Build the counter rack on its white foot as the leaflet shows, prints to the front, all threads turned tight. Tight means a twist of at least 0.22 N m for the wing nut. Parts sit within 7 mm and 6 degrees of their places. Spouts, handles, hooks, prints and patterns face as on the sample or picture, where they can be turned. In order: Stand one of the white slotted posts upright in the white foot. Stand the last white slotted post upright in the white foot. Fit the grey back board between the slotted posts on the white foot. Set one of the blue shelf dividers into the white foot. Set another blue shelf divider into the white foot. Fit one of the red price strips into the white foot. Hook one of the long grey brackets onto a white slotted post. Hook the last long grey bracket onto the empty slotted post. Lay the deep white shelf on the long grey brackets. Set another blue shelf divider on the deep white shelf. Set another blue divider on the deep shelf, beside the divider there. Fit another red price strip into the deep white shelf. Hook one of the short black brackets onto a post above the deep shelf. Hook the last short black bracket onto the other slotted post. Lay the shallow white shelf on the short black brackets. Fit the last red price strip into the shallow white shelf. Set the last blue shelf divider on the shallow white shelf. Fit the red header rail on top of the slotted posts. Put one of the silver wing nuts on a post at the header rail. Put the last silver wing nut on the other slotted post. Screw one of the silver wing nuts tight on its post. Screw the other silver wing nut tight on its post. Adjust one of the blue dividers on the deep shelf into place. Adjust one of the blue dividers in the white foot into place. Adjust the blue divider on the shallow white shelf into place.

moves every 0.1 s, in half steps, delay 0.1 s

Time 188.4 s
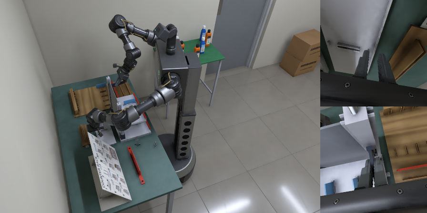C546 R425817617447582478462500593005e432719665 L391879554487594532407500462019e449789505

R496506495
R495508494
R498510497
R499510498
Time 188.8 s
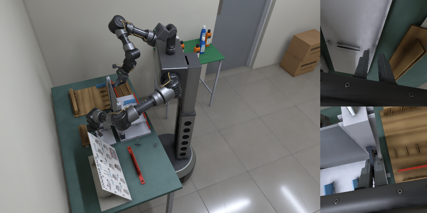C546 R424819616447582478462500593005e432721665 L391879554487594532407500462019e449789505

R498512501
R498512501
R500514500
R502512499
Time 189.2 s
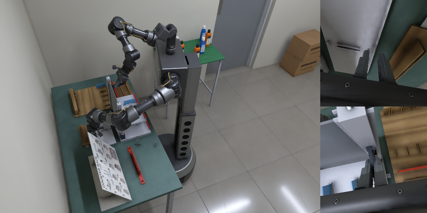C546 R424821616447582478462500593005e431723663 L391879554487594532407500462019e449789505

R502512499
R500512500
R500514500
R500512500
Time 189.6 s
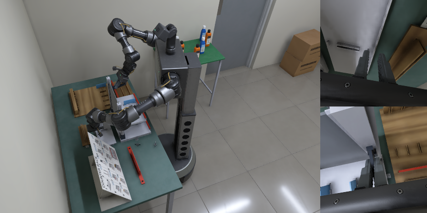C546 R424823616447582478462500593005e430725662 L391879554487594532407500462019e449789505

R500512500
R500512500
R500514500
R500512500
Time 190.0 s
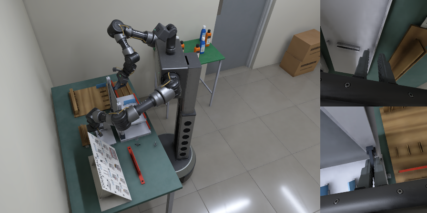C546 R424826616447582478462500593005e429728661 L391879554487594532407500462019e449789505

R500512500
hold
hold
hold
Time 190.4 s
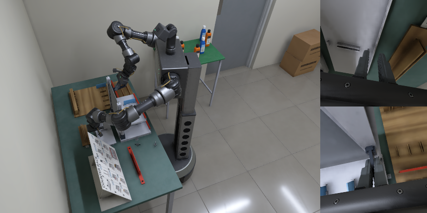C546 R424828616447582478462500593005e428729660 L391879554487594532407500462019e449789505

R500504500502500499515 L500502500
L497516500
L494530499
R500500500 L497540500
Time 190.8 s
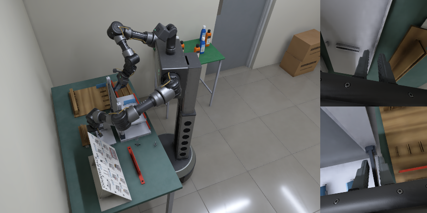C546 R424828616447582479462499593020e428729660 L390881554487594532407500462019e449789506

L500536500
L500522500
hold
hold
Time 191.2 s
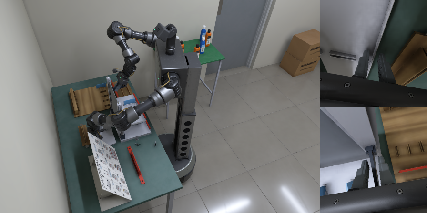C546 R424828616447582479462500593020e428729660 L390887554487594532407500462019e449793508

L500500500500500500481
hold
hold
hold
hold
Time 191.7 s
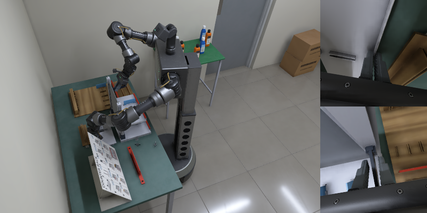C546 R424828616447582479462500593020e428729660 L390887554487594532407500462003e449793508

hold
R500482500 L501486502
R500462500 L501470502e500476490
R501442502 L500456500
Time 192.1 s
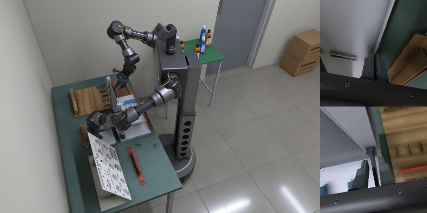C546 R424826616447582479462499593020e429728660 L390886554487594531407500462003e449793508

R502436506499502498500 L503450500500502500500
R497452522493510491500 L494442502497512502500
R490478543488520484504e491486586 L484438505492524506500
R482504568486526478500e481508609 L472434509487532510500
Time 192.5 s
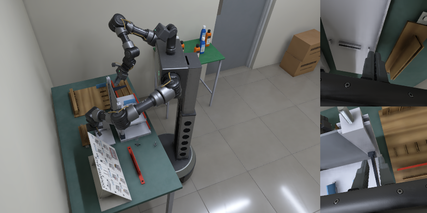C546 R424816618449583479466504594020e431719668 L390875554487594531406498467000e449787506

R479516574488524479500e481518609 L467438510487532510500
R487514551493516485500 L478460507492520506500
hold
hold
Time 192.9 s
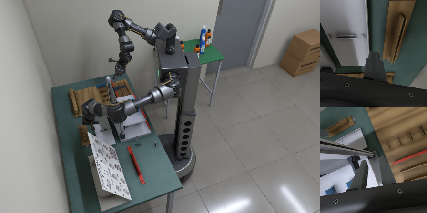C546 R420818631457588479481514597024e428722688 L384865556487596526402491485000e444777510

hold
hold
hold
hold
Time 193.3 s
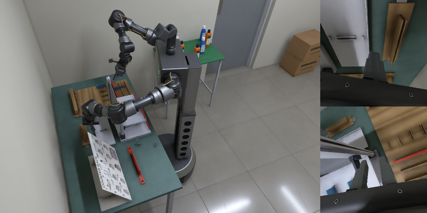C546 R421818629457588480481513597024e428722688 L385866555487595527402491484000e445777510

R497514515496506495500 L504502505498508501500
R494530528493514491500 L510506503494516502528
R486548544489522483500 L512510503492526503500
R481556553488526479500 L512512509490534503500
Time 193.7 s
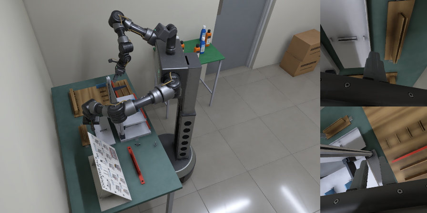C546 R420822633459589480487517598024e426725691 L386866556488596525401490491000e444777510

R478558560489530476500 L513512513490538503500
R481556560490532475500 L515512513490538503500
R483552556490532475500 L518512506490538503500
R484548551492532476500 L518512506490540503500
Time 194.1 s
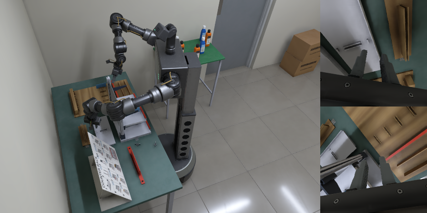C546 R415833645470593480511524596024e424737708 L388869558492597521402488518028e443776513

R484546551493532475500e510540561 L516514508490540500500
R487546551494534477500 L517514509490538500500
R488544550493534478500 L519516511491538502500
R491542547493534478500 L521516511491538502500
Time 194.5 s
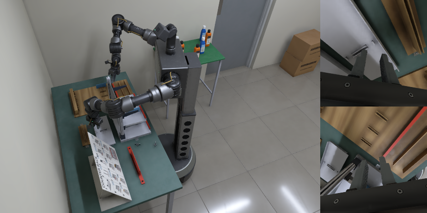C546 R413843655482597481537525590024e425746721 L392872559496599516411489544028e441775517

R492540545492534476500 L520516512491540502500
R493540543490534477500 L519514511491540502500
R493544546491534479500 L515514509490538503500
R494546545491532479500 L515512509490538503500e488488524
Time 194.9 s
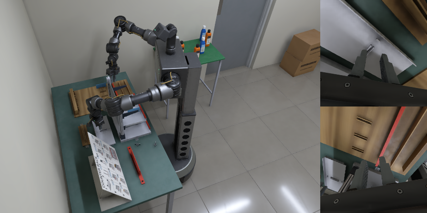C546 R411851664493597478560522577024e428755731 L396875561498599511426491567028e439775521

R496548544490534477500 L515512509488538501500
R498548542490534477500 L513512507490538500500
R498550540493534478500 L515512509490538500500
R498550537494532477500 L513512507493536501500
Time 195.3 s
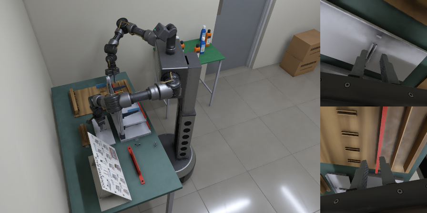C546 R410861672502596472579515559024e432763739 L398877563499600504447496585028e437773526

R499548528496532475500e503532508 L513512507494528499500
R500546523497528477500e500530500 L509510505494518499500
R500544513498520484500e495526494 L505506503497510500500
R499540506500512490500e495526491
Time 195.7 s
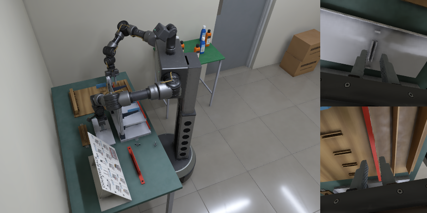C546 R410871678512594468592502540024e433771741 L400880565500600500463500593028e435773530

R501526502e498518494 L502500499
R502510499e498510497
hold
hold
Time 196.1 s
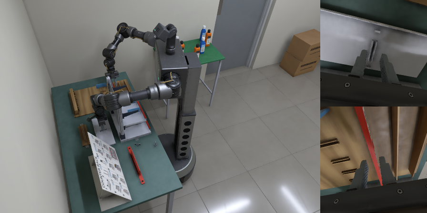C546 R410875678513594468593500538024e433774740 L401880565500600500463500593028e436773530

R500500500
L502510499
L503526498
L504538499
L504540499
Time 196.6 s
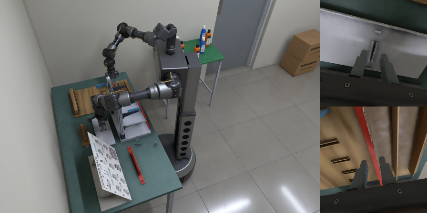C546 R410875678513594468593500538024e433774740 L401883565500600500463500593028e436777530

L502530499
L500516500
hold
hold
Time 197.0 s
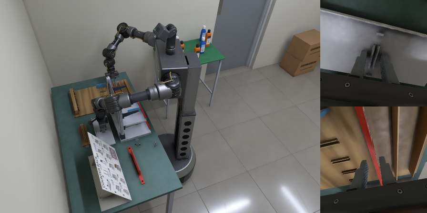C546 R410875678513594468593500538024e433774740 L401888564500600500463500593028e436780531

L500500500500502500472
hold
hold
hold
